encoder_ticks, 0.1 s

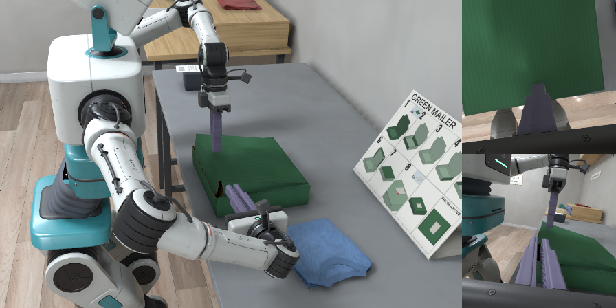R joints 73 85 -104 94 -3 85 -120, 326 -267 150, -9 100 -3, 100 9 -1, 7. L joints 110 16 -98 111 -73 73 95, 343 -27 136, 0 -14 -99, 4 -99 14, 0. Torso joints 306. Base. Camera 40 -1216 824, 24 83 -50, 96 -26 3
2883,3017,861,3115,2014,3017,685,7,3299,2230,935,3312,1214,2880,3126,0,306,0,0,2048

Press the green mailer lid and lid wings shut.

2883,3016,861,3115,2014,3016,685,8,3299,2230,934,3311,1215,2882,3125,0,306,0,0,2048
